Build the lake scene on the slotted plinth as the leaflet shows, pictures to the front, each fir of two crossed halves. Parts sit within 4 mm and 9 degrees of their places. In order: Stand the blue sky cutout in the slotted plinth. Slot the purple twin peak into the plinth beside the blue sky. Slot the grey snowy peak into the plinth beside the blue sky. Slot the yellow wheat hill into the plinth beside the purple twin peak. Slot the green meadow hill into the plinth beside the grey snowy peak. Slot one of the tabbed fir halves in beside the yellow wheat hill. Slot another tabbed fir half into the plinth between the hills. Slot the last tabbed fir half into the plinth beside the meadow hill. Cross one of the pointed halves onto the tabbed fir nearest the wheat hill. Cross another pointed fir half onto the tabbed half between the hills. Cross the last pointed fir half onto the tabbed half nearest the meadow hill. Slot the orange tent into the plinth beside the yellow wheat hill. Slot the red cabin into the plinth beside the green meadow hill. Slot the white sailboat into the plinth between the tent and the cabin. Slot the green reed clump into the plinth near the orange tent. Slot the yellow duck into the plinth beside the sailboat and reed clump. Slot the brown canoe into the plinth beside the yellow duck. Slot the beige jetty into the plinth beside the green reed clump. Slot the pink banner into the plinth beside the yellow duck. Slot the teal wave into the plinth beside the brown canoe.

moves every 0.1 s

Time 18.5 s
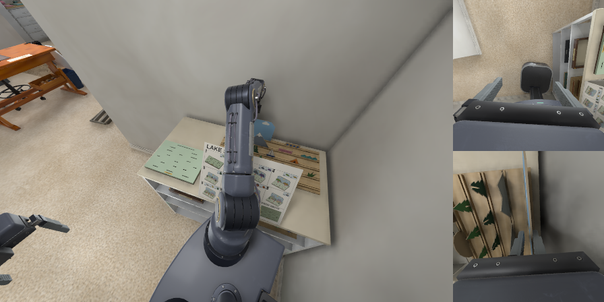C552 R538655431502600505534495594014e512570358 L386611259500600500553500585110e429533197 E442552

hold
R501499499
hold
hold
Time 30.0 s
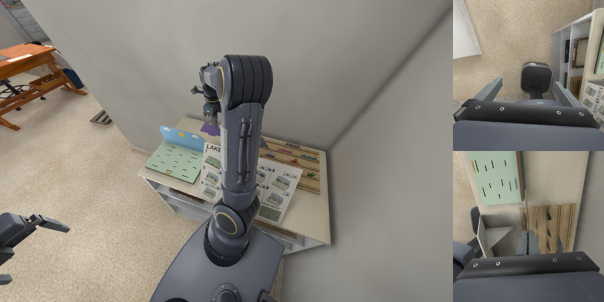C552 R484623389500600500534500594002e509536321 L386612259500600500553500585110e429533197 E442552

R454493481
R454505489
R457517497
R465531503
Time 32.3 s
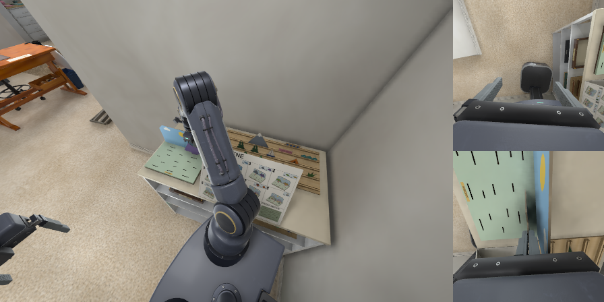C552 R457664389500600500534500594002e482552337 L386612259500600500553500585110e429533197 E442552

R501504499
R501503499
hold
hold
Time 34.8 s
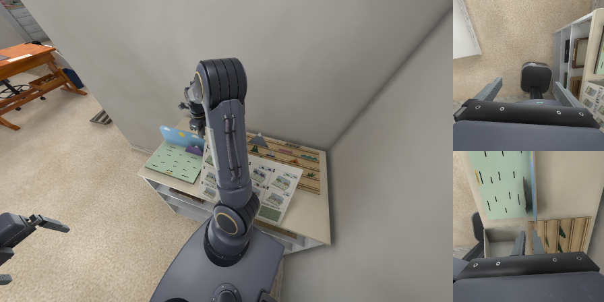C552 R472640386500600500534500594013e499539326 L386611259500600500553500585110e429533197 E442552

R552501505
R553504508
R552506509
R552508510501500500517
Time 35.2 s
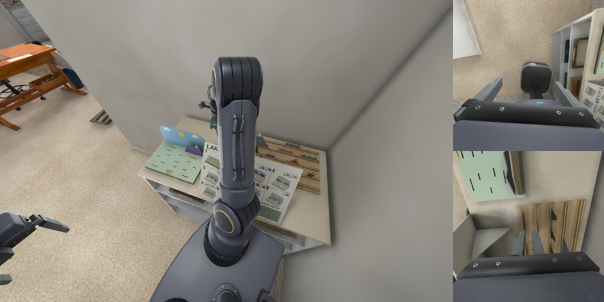C552 R494642390500600500534500594013e506539326 L386611259500600500553500585110e429533197 E442552

R551509511
R550509511
R550509511
R550510511
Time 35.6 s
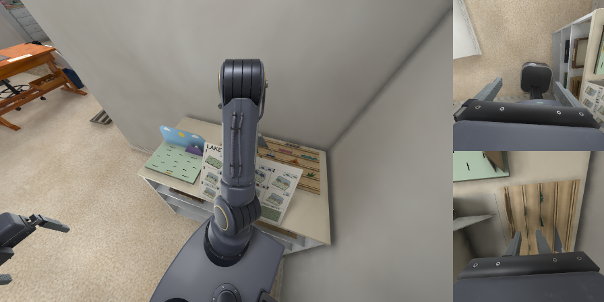C552 R516646395500600500534500594030e509542331 L386611259500600500553500585110e429533197 E442552

R550510511
R547510510
R542508508
R536507506
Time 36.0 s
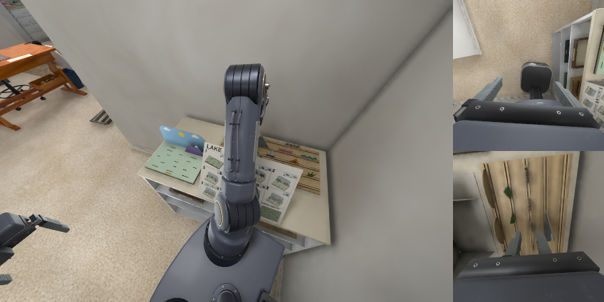C552 R536650400500600500534500594030e512548339 L386611259500600500553500585110e429533197 E442552

R529506505
R522504504
R515502502
R510501501
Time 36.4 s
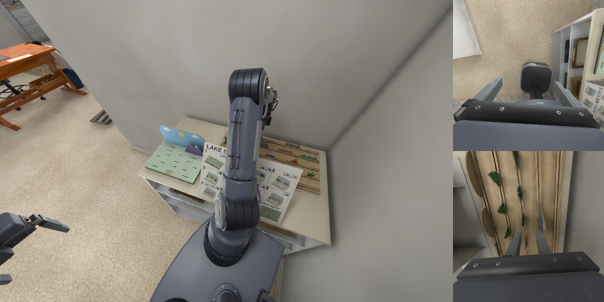C552 R546653402500600500534500594030e515552343 L386611259500600500553500585110e429533197 E442552

hold
R502499499
hold
hold
R502501502
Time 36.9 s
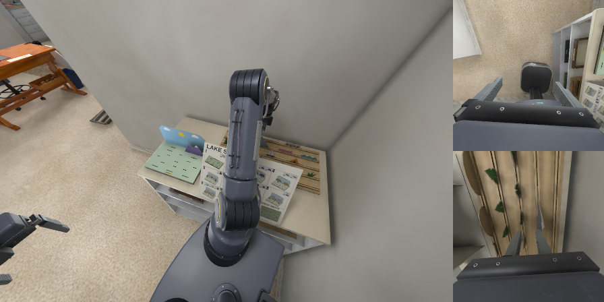C552 R547653402500600500534500594030e516553344 L386611259500600500553500585110e429533197 E442552

R504503507
R506506514
R507509518
R506513516
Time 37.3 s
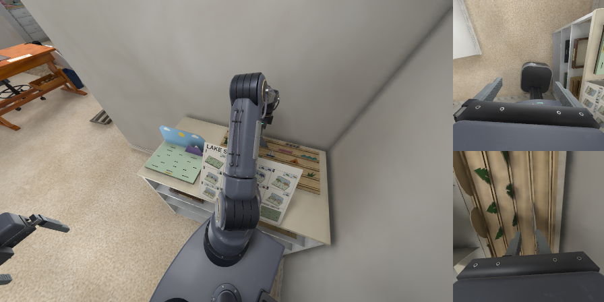C552 R550656408500600500534500594030e516558349 L386611259500600500553500585110e429533197 E442552

R505516511500500500500
R503517505
R501515501
R500510499
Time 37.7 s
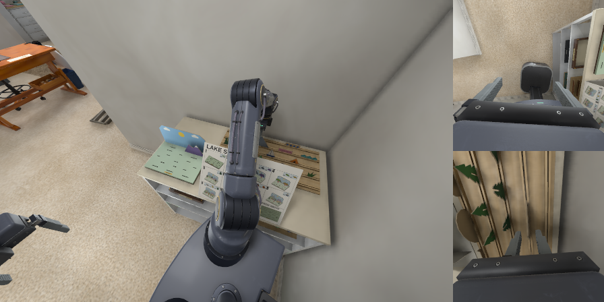C552 R551663412500600500534500594030e517564354 L386611259500600500553500585110e429533197 E442552

R501506498
R501503498
hold
hold
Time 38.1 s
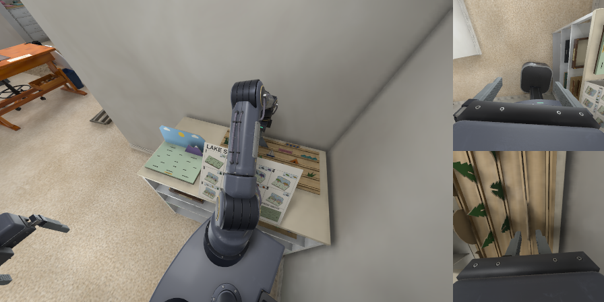C552 R551665411500600500534500594030e517565354 L386611259500600500553500585110e429533197 E442552

R500498499500500500470
hold
hold
hold
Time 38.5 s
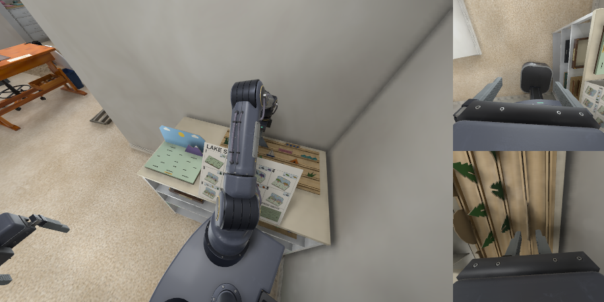C552 R551665412500600500534500594023e517565354 L386611259500600500553500585110e429533197 E442552

hold
hold
hold
hold
R500498499
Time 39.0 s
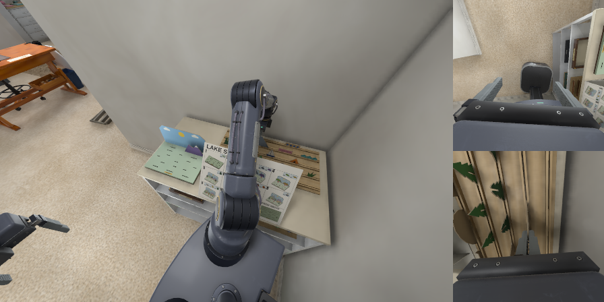C552 R551665411500600500534500594002e517565354 L386611259500600500553500585110e429533197 E442552

R500492499
R500484498
R495478497
R488474496
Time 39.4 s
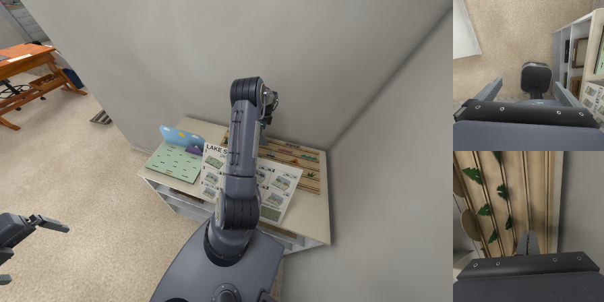C552 R549658411500600500534500594002e516562352 L386611259500600500553500585110e429533197 E442552

R477470495
R467468492
R458468490
R456470488
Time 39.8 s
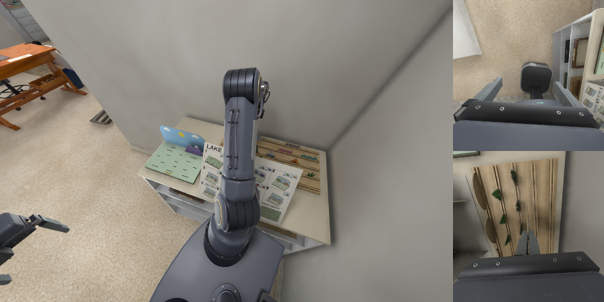C552 R534645408500600500534500594002e511552344 L386611259500600500553500585110e429533197 E442552

R455471487
R454472487
R453472487
R454474487
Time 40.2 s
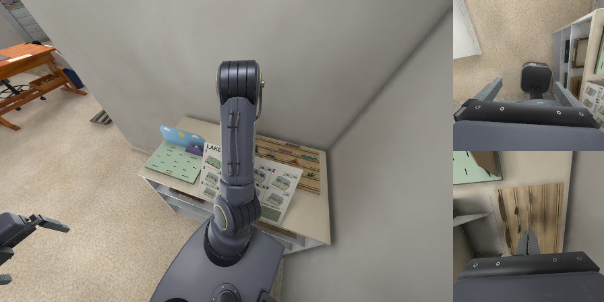C552 R514634403500600500534500594002e508543333 L386611259500600500553500585110e429533197 E442552

R454476486
R452476486
R452478486
R450479486
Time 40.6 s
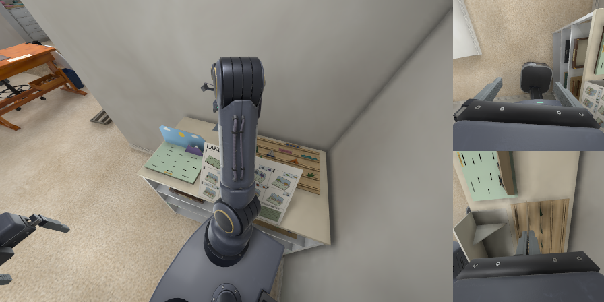C552 R493624397500600500534500594002e507539325 L386611259500600500553500585110e429533197 E442552

R450482487500500500500
R449485489
R449489490
R446493492
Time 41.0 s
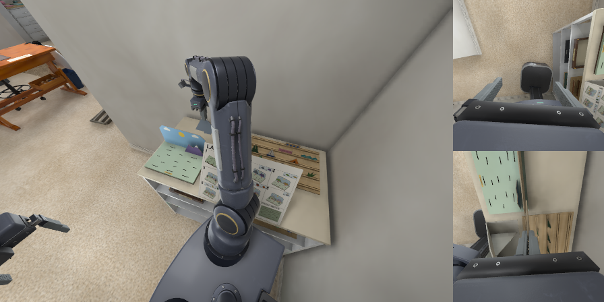C552 R471618393500600500534500594002e502538323 L386611259500600500553500585110e429533197 E442552

R445499494
R446505498e472511511
R449511501
R451517505
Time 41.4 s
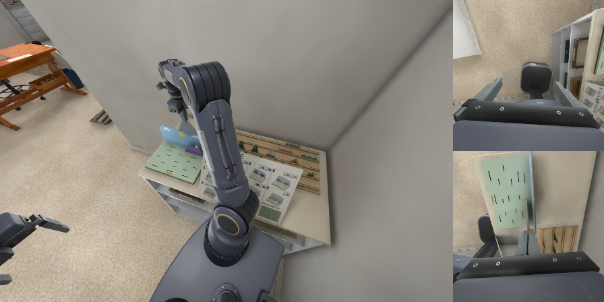C552 R448622393501600500534500594002e489543328 L386611259500600500553500585110e429533197 E442552

R452522508
R454527510
R458530512
R461533513
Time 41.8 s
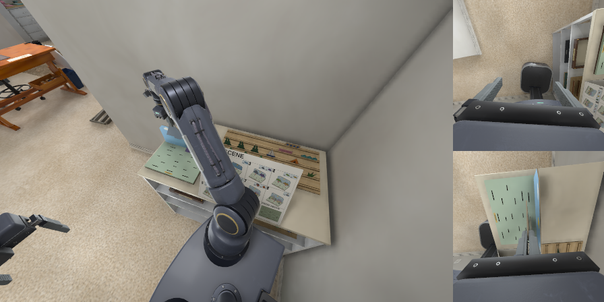C552 R428634398501600499534500594002e474554335 L386611259500600500553500585110e429533197 E442552

R465536514
R469538514
R477535512
R484532508
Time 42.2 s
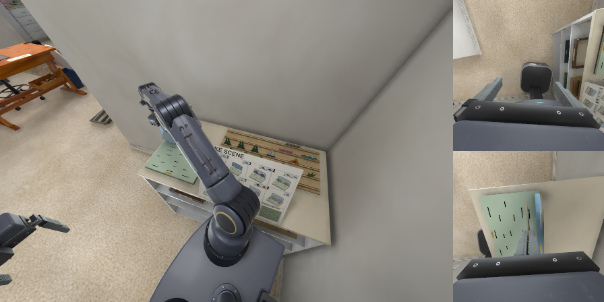C552 R416650403500600499534500594002e462571341 L386611259500600500553500585110e430533196 E442552

R491529505
R495524502
R499517501
R500510500
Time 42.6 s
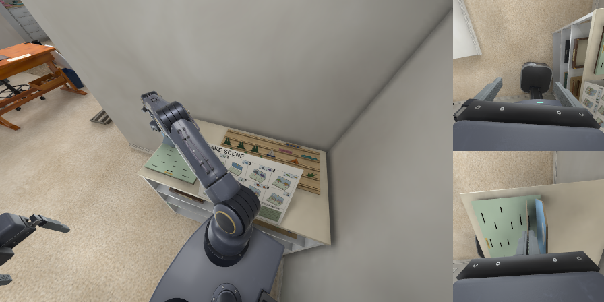C552 R414659405500600500534500594002e459578344 L386611259500600500553500585110e430533196 E442552

R501504499
hold
hold
hold
R501500499
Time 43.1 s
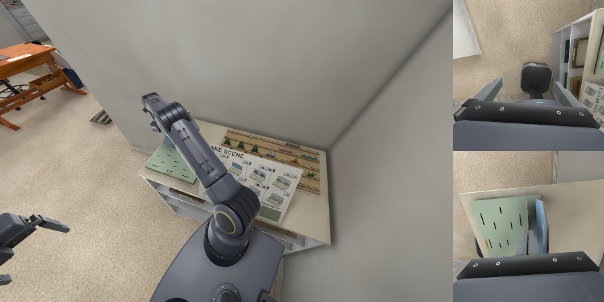C552 R414660405500600500534500594002e459579344 L386611259500600500553500585110e429533196 E442552

R501501500
R501504500
R500505499
hold
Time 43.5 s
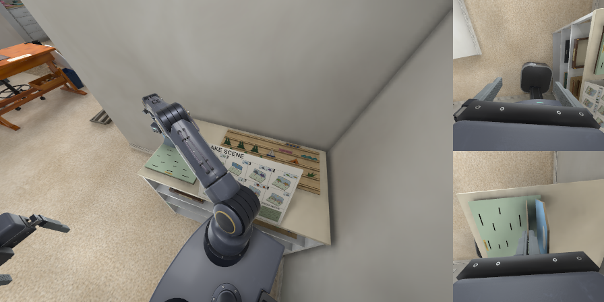C552 R414662405500600500534500594002e459580345 L386611259500600500553500585110e429533196 E442552

R501500499
hold
hold
R501502499
R501505499
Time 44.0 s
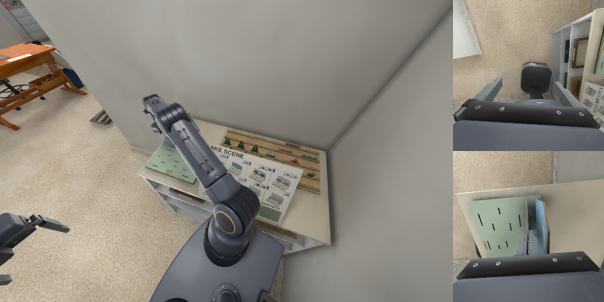C552 R414663405500600500534500594002e459580345 L386611259500600500553500585110e429533196 E442552

R501504499
R500501499500500500511
hold
hold
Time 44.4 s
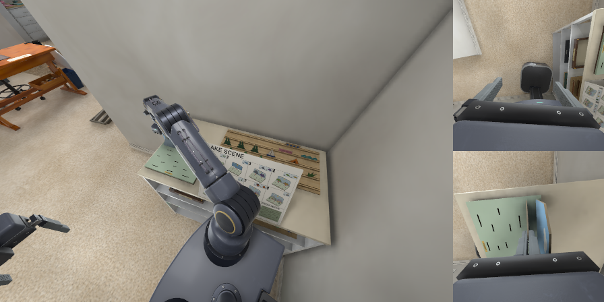C552 R414664405500600500534500594002e458581345 L386611259500600500553500585110e429533196 E442552

R501499499
hold
hold
R501498499
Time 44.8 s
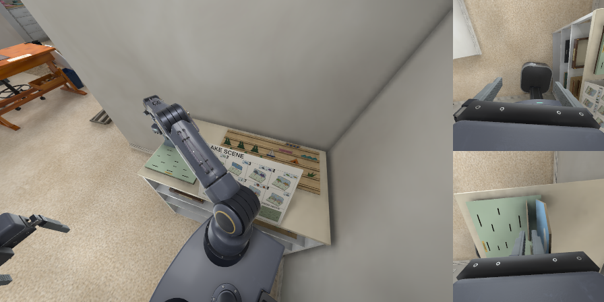C552 R414664405500600500534500594013e458581345 L386611259500600500553500585110e429533196 E442552

R501492499
R501484499
R501472499
R502463498
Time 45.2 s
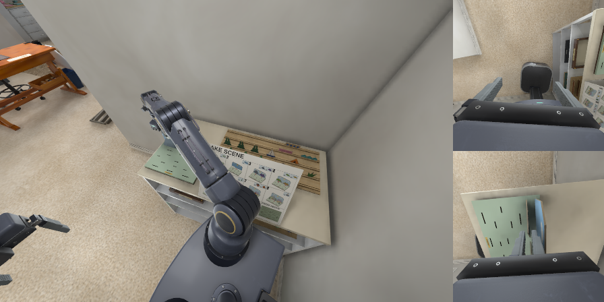C552 R414656405500600500534500594013e459578344 L386611259500600500553500585110e429533196 E442552

R509458495
R520461492
R533467488
R543473485
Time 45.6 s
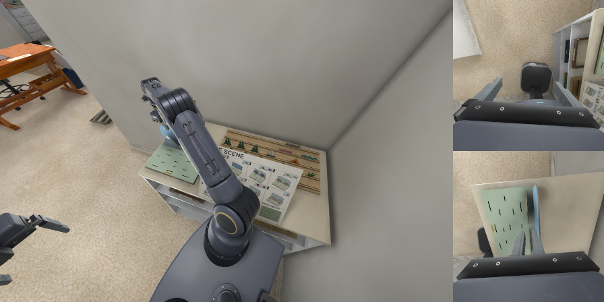C552 R424640401500600500534500594013e466564339 L386611259500600500553500585110e429533196 E442552

R549483484
R551490484
R553497485
R553502485500500500509
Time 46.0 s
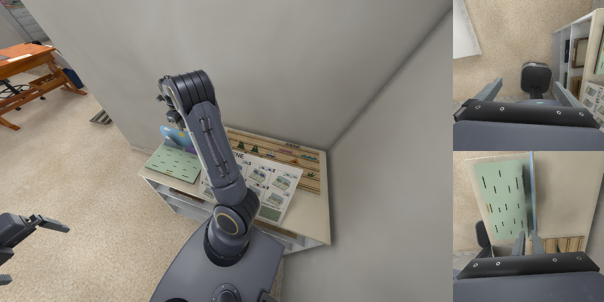C552 R446637395500600500534500594013e481549333 L386611259500600500553500585110e429533197 E442552

R552507485
R552512485
R549517485
R548522484
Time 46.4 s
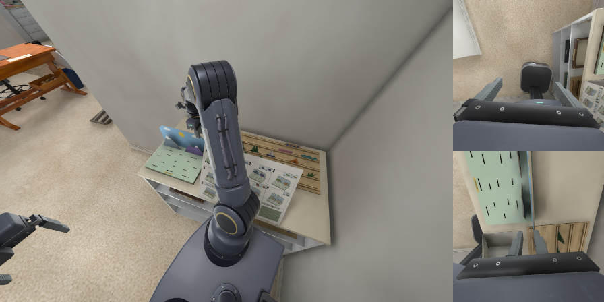C552 R468644389499600500534500594022e493542329 L386611259500600500553500585110e429533197 E442552

R544526482
R541529481
R538531480
R535532479
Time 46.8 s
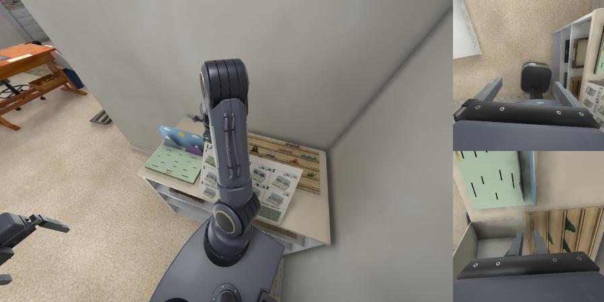C552 R485657381500600500534500594022e499541329 L386611259500600500553500585110e429533197 E442552

R530528480
R525524482
R520520484e506504507
R515516487e505504507
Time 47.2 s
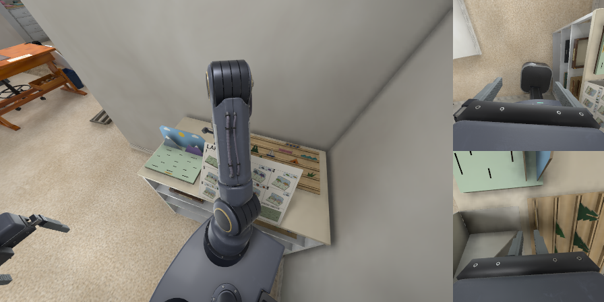C552 R495667374500600500534500594022e502543332 L386611259500600500553500585110e429533197 E442552

R511510491
R507506493
hold
hold
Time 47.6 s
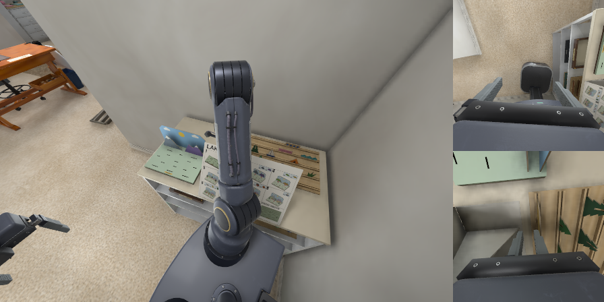C552 R497670372500600500534500594022e503544333 L386612259500600500553500585110e429533197 E442552

hold
hold
hold
R501500500
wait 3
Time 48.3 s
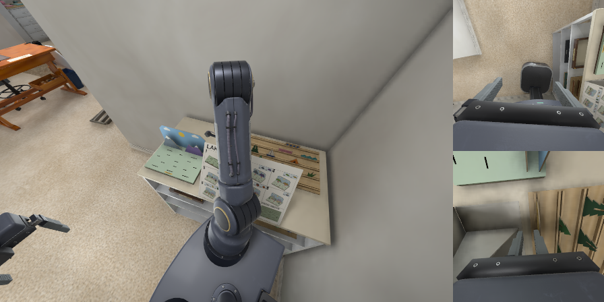C552 R497670372500600500534500594022e503544333 L386612259500600500553500585110e429533197 E442552

R502502503
R504505508
R505508512
R506510514
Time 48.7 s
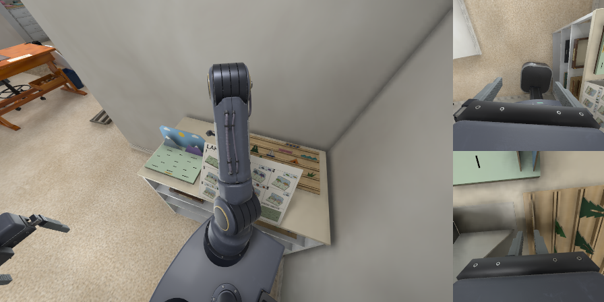C552 R499673377500600500534500594022e502546336 L386612259500600500553500585110e429533197 E442552

R505513511
R503514505
R501511501
R501507499
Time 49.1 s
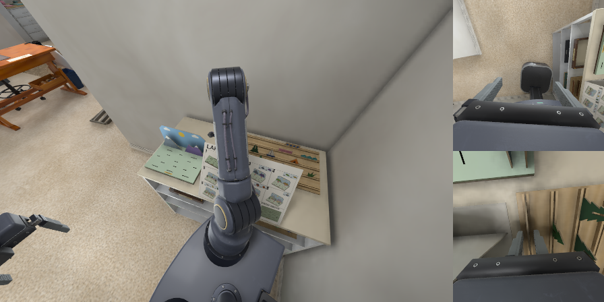C552 R500679379500600500534500594022e501551342 L386612259500600500553500585110e429533197 E442552

hold
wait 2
R500499499500500500478
hold
hold
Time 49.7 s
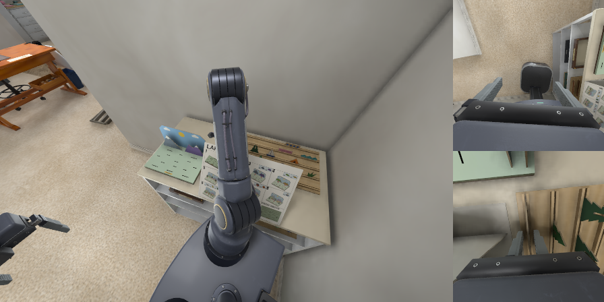C552 R500679379500600500534500594022e501551342 L386612259500600500553500585110e429533197 E442552

hold
hold
hold
R501495499
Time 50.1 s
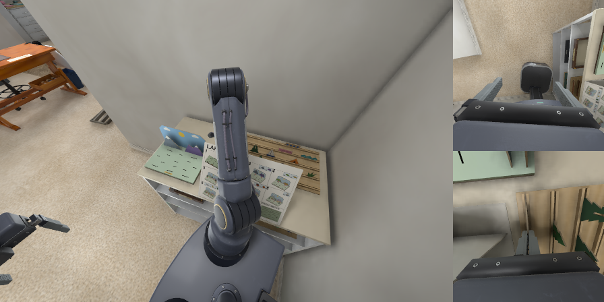C552 R500679379500600500534500594002e501551342 L386612259500600500553500585110e429533197 E442552

R501489499
R500478499
R499466499
R496457499
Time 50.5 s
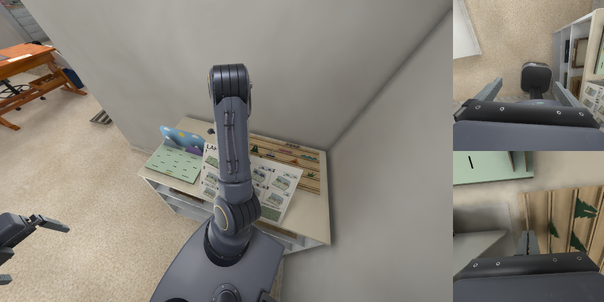C552 R499670379500600500534500594002e503546336 L386612259500600500553500585110e429533197 E442552

R491450500
R483450502
R475453503
R465459505
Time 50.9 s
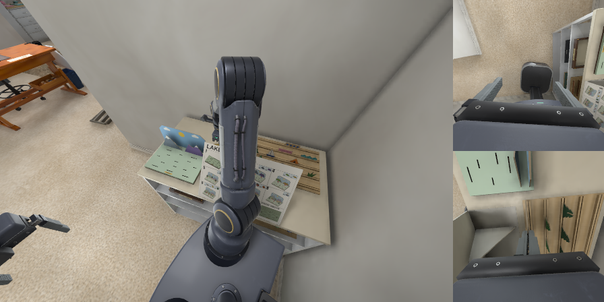C552 R492649380500600500534500594002e508538324 L386612259500600500553500585110e429533197 E442552

R458468506500500499500
R451480506501500499500
R448494505502500500500e478506508
R450509503502500500500
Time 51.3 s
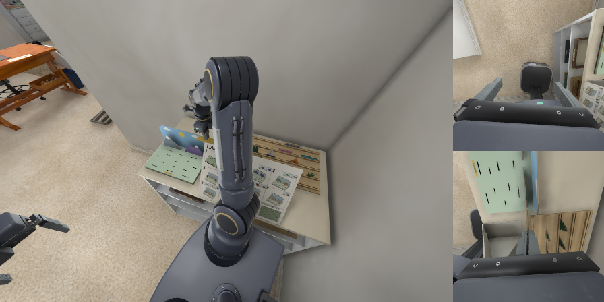C552 R472641383501600501534498594002e502538324 L386612259500600500553500585110e429533197 E442552

R453522500502500500500
R461533498502500500500
R470540497502500500500
R480542497
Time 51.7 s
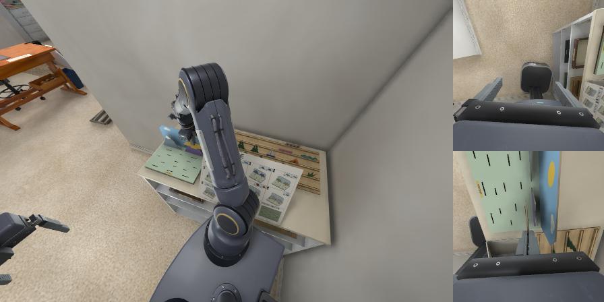C552 R455654383502600504534496594002e487545330 L386611259500600500553500585110e429533197 E442552

R490541498
R497535500
R500529500
R500521500
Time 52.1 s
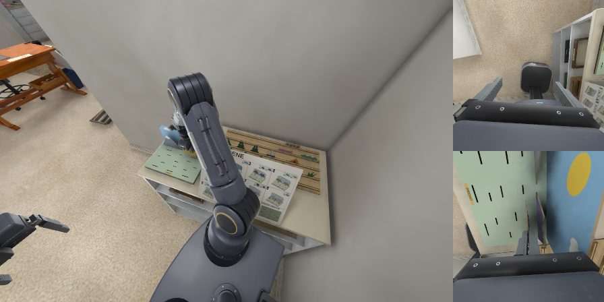C552 R452670383502600504534496594002e478552336 L386611259500600500553500585110e429533197 E442552

R501513500
R501507499
R501502499
hold
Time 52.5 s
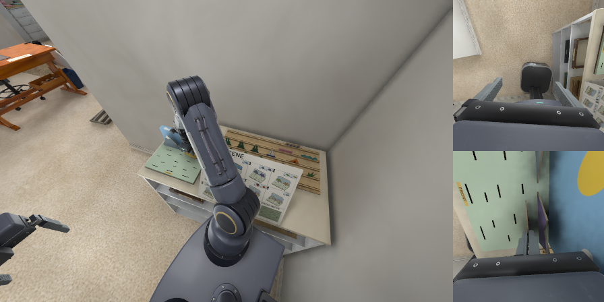C552 R452674383501600504534496594002e477555337 L386611259500600500553500585110e429533197 E442552

hold
R501501500
R501503500
R500504500
R500504500
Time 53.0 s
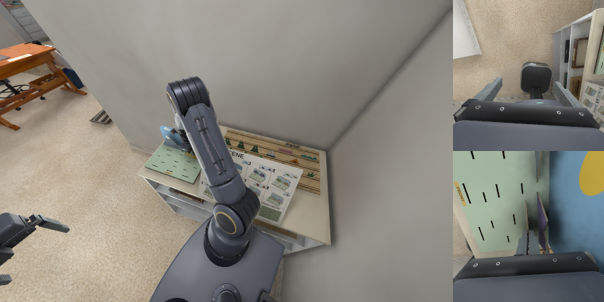C552 R452675383502600504534496594002e476555338 L386611259500600500553500585110e429533197 E442552

hold
R501501499
hold
hold
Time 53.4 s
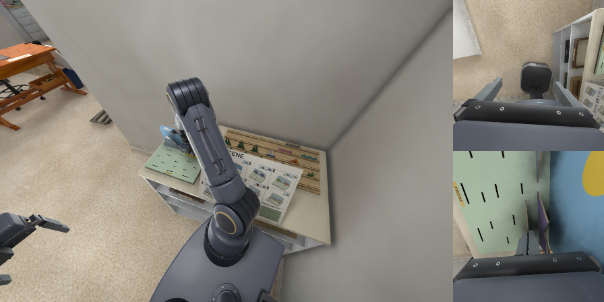C552 R452676383502600504534496594002e476556338 L386611259500600500553500585110e429533197 E442552

R500502500
R500505500500500500511
hold
R501501499
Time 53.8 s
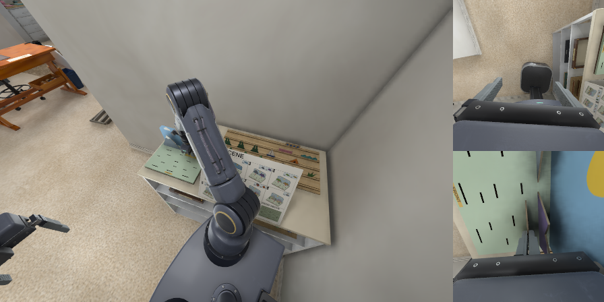C552 R452678383502600504534496594002e475557339 L386611259500600500553500585110e429533197 E442552

hold
hold
hold
R501498499
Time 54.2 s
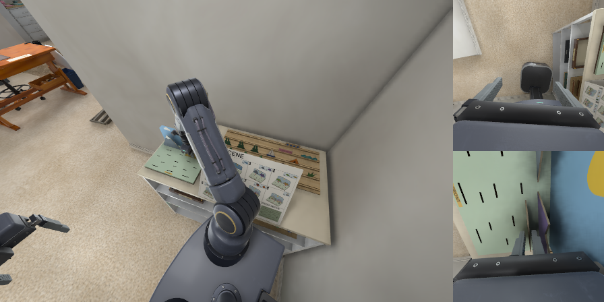C552 R452678383502600504534496594013e475557339 L386611259500600500553500585110e429533197 E442552

R500492499
R500485499
R500473498e511486491
R502463497e516481487
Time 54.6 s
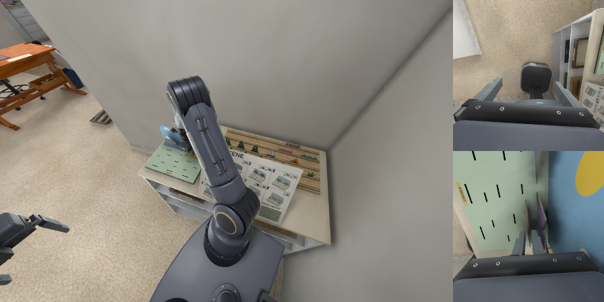C552 R452672383502600504534496594013e478553336 L386611259500600500553500585110e429533197 E442552

R506456498e520478484
R512451500
R522453502
R530459503
